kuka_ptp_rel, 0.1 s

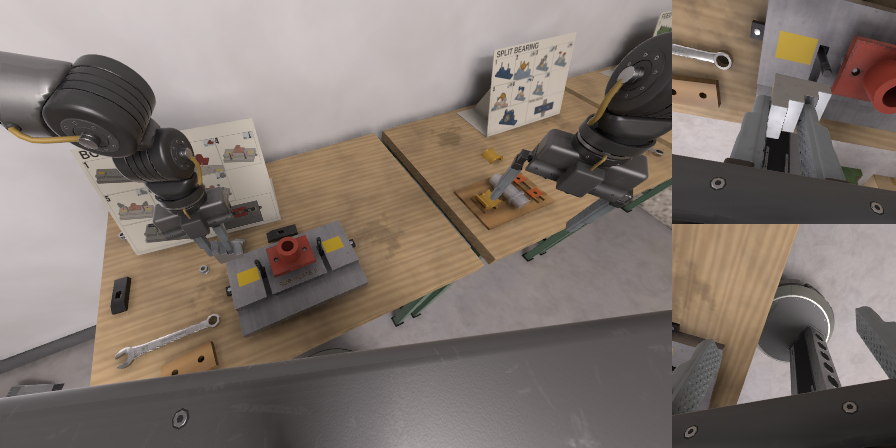R joints 155 56 -138 142 -72 28 -154, 336 -373 313, 0 0 -100, -64 -77 0, 110. L joints 111 33 -111 129 -68 17 21, 386 202 204, -17 -5 -98, 28 -96 0, 24. Torso joints 837. Base. Camera 122 -8 641, 55 -7 -83, -12 -99 0

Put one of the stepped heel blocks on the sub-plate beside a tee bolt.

R: PTP_REL {A1 -0.08, A2 -0.05, A3 -0.01, A4 -0.10, A5 0.02, A6 -0.02, A7 -0.06}
L: PTP_REL {A1 -1.71, A2 -0.12, A3 -1.02, A4 -3.25, A5 0.01, A6 -1.03, A7 -3.32}
L: GRIP(0.4)
